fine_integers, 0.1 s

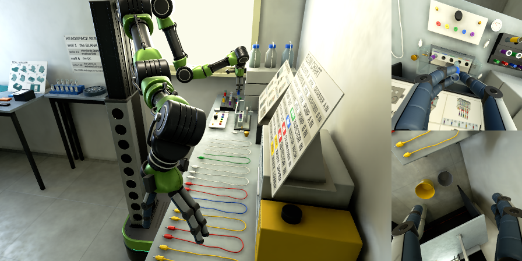R 342 -879 322, 17 -27 -95, 91 -33 26, 126, tips 0 -75 146, 12 74 147, -12 74 147. L 504 318 228, 0 -2 -100, -8 100 -2, 5, tips 0 12 145, 12 -9 147, -12 -11 147. Base. Camera 458 -1247 757, -13 87 -47, 99 13 -3
34153,-87856,32213,23286,15872,-178,12610,0,-7485,14559,1152,7364,14673,-1151,7364,14673,50394,31806,22762,1326,-31365,331,499,0,1199,14550,1152,-880,14721,-1152,-1141,14658,0,0,0

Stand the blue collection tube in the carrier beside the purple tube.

34145,-87854,32206,23281,15869,-170,12610,0,-7483,14560,1152,7360,14675,-1152,7360,14675,52432,26929,19663,-1118,-31441,510,0,0,535,14314,1151,-323,14522,-1151,-546,14445,-6,9,4
